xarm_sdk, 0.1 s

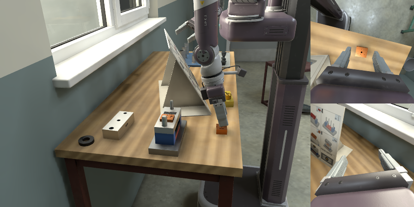R 348 -223 201, 68 59 -44, 73 -62 30, 94. L 114 417 56, -26 -2 -97, -7 100 0, 66. Base. Camera 104 1225 471, 26 -87 -41, -96 -26 -6
right.set_servo_cartesian([348.0, -222.7, 200.9, 146.0, -58.0, 79.4])
right.set_gripper_position(850)
left.set_servo_cartesian([113.8, 416.6, 55.6, 179.9, -15.0, -175.9])
left.set_gripper_position(595)
base.move(0.0, 0.0, 0.0)

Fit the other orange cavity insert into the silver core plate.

right.set_servo_cartesian([348.0, -222.8, 200.9, 145.9, -58.0, 79.5])
left.set_servo_cartesian([113.3, 416.3, 39.1, 179.9, -15.0, -175.9])
base.move(0.0, -0.1, 0.0)
